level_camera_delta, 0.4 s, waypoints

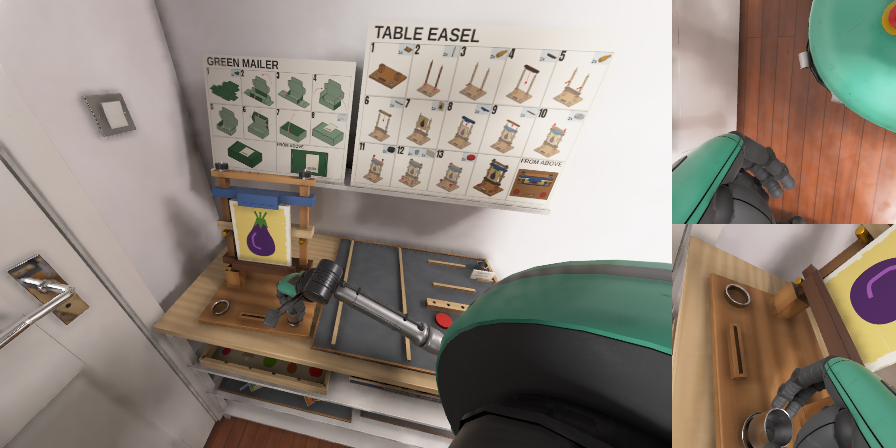R -85 513 349, 3 100 5, -70 -1 72, 29, tips 14 25 124, 24 69 125, 7 69 125, -10 43 56, -22 42 51. L -273 962 -326, 27 72 -65, 50 -67 -54, 25, tips 15 -27 124, 21 -67 126, 4 -66 125, -12 -68 122, -27 -70 109. Base. Head -36 31. Camera 1361, 3 57 82, 100 -5 0

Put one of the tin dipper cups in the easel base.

R500514500499500500485t501513497i499492498m500494498r500500501l501499501 L500500500500500500501t500500500i500500499m500501500l500499500 B500500500 E500500
